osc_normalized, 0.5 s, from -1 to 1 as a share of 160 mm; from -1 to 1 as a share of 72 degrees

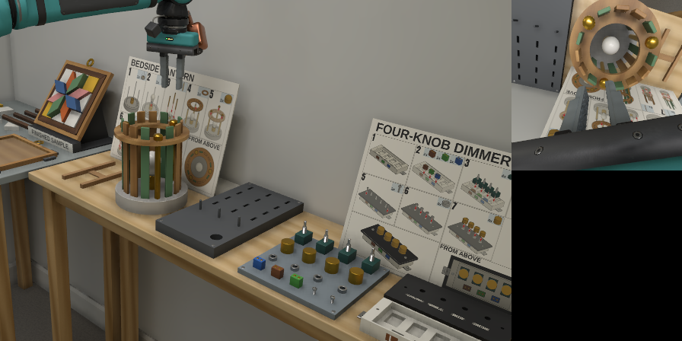R 693 -245 302, 0 0 -100, -30 95 0, 24. Camera -410 -1042 619, 83 42 -36, 47 -88 7

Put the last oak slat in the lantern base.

[-0.090, 0.587, 0.252, -0.004, -0.002, -0.253, 0.57]
